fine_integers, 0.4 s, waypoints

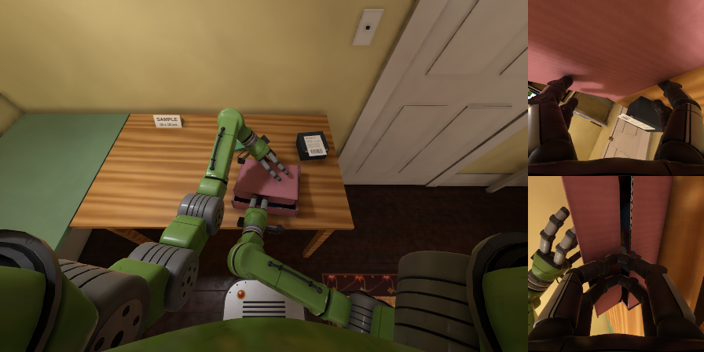R 409 15 89, 86 -11 -50, -49 10 -87, 0, tips 18 -3 144, 18 6 145, -18 6 146, -18 -3 144. L 565 -47 97, -13 -61 -79, 89 28 -36, 120, tips 19 67 147, 18 -69 146, -18 -68 147, -18 68 146. Base. Head 0 57. Camera 102 0 741, 54 0 -84, 0 -100 0
40860,1461,8899,-14596,17211,-9623,0,1826,-309,14416,1842,599,14532,-1842,637,14566,-1842,-275,14430,56455,-4676,9742,15046,23201,-8947,12012,1890,6695,14688,1842,-6917,14607,-1842,-6813,14684,-1842,6785,14636,0,0,0,3,9985

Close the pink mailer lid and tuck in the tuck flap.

40633,1473,8907,-14638,17225,-9576,0,1845,1991,12915,1842,-2908,12030,-1842,-3048,11966,-1842,2995,12033,56057,-4536,9111,15456,22754,-8239,10477,1901,6526,14715,1842,-6510,14807,-1842,-6750,14697,-1842,6777,14644,-19,-31,0,16,9984
